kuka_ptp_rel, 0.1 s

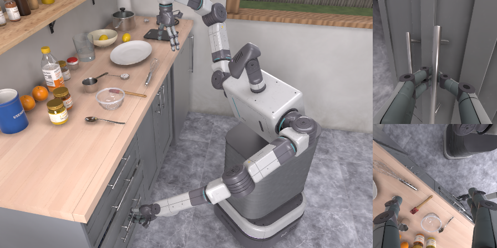R joints 46 143 5 88 -35 116 93, 403 -398 719, 0 0 -100, 0 100 0, 126, tips 0 -75 146, 12 74 147, -12 74 147. L joints 101 4 -123 47 -126 -2 48, 816 -89 32, 59 -59 -55, 39 -39 84, 0, tips 0 5 144, 12 -1 145, -12 -1 145. Torso joints 56. Camera 1086 819 1312, -43 -66 -61, -84 54 0

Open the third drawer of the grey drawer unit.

R: PTP_REL {A1 0.04, A2 -0.11, A3 -0.12, A4 -0.04, A5 -0.12, A6 0.02, A7 -0.07}
L: PTP_REL {A1 -3.73, A2 5.46, A3 6.95, A4 5.97, A5 -2.76, A6 3.12, A7 -4.57}
